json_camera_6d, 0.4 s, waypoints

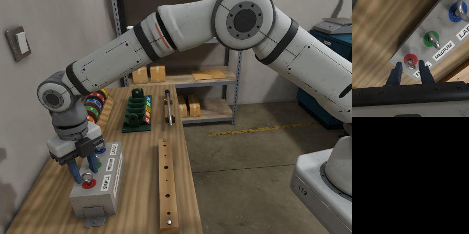R -227 141 603, 4 87 50, 63 -41 66, 35. Base. Camera 535, -4 -86 -50
{"arm": {"position": [-0.227, 0.141, 0.603], "rotation": [-0.776, -0.290, 0.560, 0.629, -0.406, 0.663], "gripper": 0.035}, "base": [0.000, 0.000, 0.000]}

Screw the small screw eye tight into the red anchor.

{"arm": {"position": [-0.226, 0.141, 0.602], "rotation": [-0.971, 0.148, -0.187, -0.236, -0.478, 0.846], "gripper": 0.035}, "base": [0.000, 0.000, 0.000]}
